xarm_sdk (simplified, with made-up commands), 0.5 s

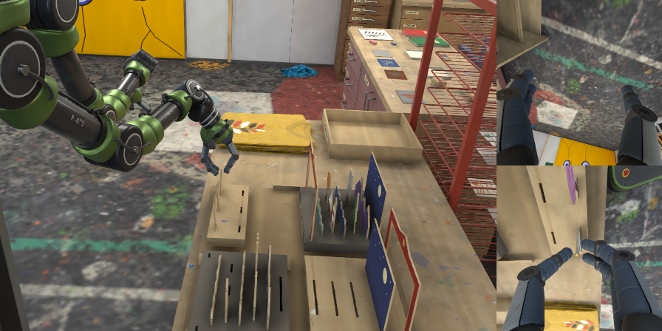R 485 299 118, 9 -2 -100, -97 21 -9, 13, tips 0 -19 145, 12 11 147, -12 12 146. L 231 719 90, 10 23 -97, -99 -3 -11, 126, tips 0 75 145, 12 -74 147, -12 -74 147. Camera 325 -986 845, 16 86 -48, 99 -17 4
right.set_servo_cartesian([485.5, 298.9, 118.4, -174.9, 0.1, -102.0])
right.set_gripper_position(91)
right.move_thumb(0.0, -19.0, 145.5)
right.move_index(11.5, 11.4, 146.5)
right.move_middle(-11.5, 11.6, 146.5)
left.set_servo_cartesian([231.3, 719.2, 89.5, -173.3, 12.7, -86.7])
left.set_gripper_position(850)
left.move_thumb(0.0, 75.2, 145.4)
left.move_index(11.5, -74.1, 146.5)
left.move_middle(-11.5, -74.1, 146.5)

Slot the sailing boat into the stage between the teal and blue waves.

right.set_servo_cartesian([485.5, 299.2, 92.3, -174.9, 0.2, -102.0])
right.set_gripper_position(89)
right.move_thumb(0.0, -19.2, 145.3)
right.move_index(11.5, 11.7, 146.7)
right.move_middle(-11.5, 12.1, 146.4)
left.set_servo_cartesian([231.5, 719.3, 89.2, -173.3, 12.8, -86.7])
